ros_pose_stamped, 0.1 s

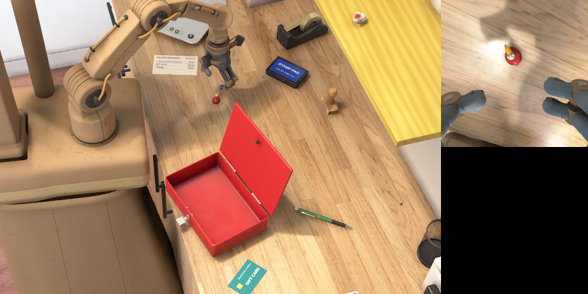R 387 155 84, 0 0 -100, 59 -81 0, 44, tips 0 -30 108, 10 29 109, -10 29 109. Camera 164 -1184 1518, 11 61 -78, 99 -15 2
pose: {position: {x: 0.3869, y: 0.1552, z: 0.0837}, orientation: {x: -0.951, y: -0.310, z: 0.001, w: 0.000}}
gripper: {position: 0.0443}
thumb: {thumb_x: 0.0000, thumb_y: -0.0298, thumb_z: 0.1082}
index: {index_x: 0.0097, index_y: 0.0289, index_z: 0.1092}
middle: {middle_x: -0.0097, middle_y: 0.0289, middle_z: 0.1092}

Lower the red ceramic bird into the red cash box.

pose: {position: {x: 0.3957, y: 0.1647, z: 0.0507}, orientation: {x: -0.895, y: -0.445, z: -0.003, w: 0.000}}
gripper: {position: 0.0446}
thumb: {thumb_x: 0.0000, thumb_y: -0.0299, thumb_z: 0.1081}
index: {index_x: 0.0097, index_y: 0.0291, index_z: 0.1093}
middle: {middle_x: -0.0097, middle_y: 0.0291, middle_z: 0.1093}
